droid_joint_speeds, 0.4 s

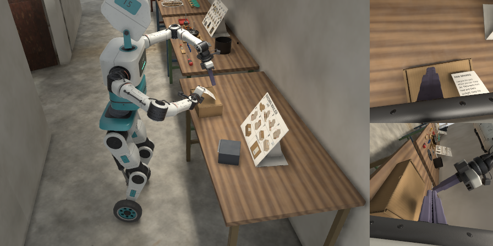R joints 83 42 -108 103 13 14 -3, 487 52 1000, 21 95 -24, 45 13 88, 0. L joints 95 44 -94 97 -99 75 -109, 559 194 971, 30 -7 -95, 26 -95 15, 0. Torso joints 380. Base. Camera 523 -1691 2039, -7 80 -60, 100 8 -1

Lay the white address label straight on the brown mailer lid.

[0.04, -0.21, -0.02, -0.05, 0.04, -0.07, 0.11, 1.00, 0.00, 0.00, 0.00, 0.00, 0.00, 0.00, 0.00, 1.00, 0.000, 0.000, 0.000, 0.000]
